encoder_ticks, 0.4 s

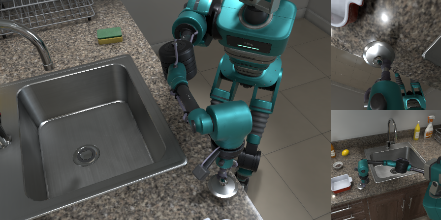R joints 124 -4 -76 34 -99 97 -138, 578 53 960, 8 3 -100, -9 -100 -4, 0. Torso joints 359. Camera 981 96 1585, -64 -29 -72, -39 92 -2
3464,2006,1178,2429,917,3151,477,0,359

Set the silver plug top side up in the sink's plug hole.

3445,2213,1185,2688,939,3192,633,0,359
